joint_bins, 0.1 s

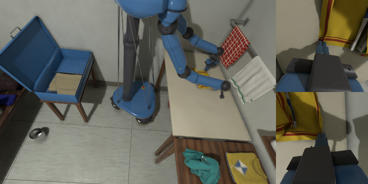R joints 12 28 62 41 -80 -122, 661 -194 326, 32 59 -74, 88 12 47, 2. L joints -18 45 37 0 -82 -69, 646 36 298, 0 0 -100, -100 -6 0, 2. Torso joints 666. Base. Camera -99 -966 1215, 6 58 -81, 99 3 10

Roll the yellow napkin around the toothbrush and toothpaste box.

128 128 128 128 128 128 0 128 127 129 128 128 128 0 128 128 128 128
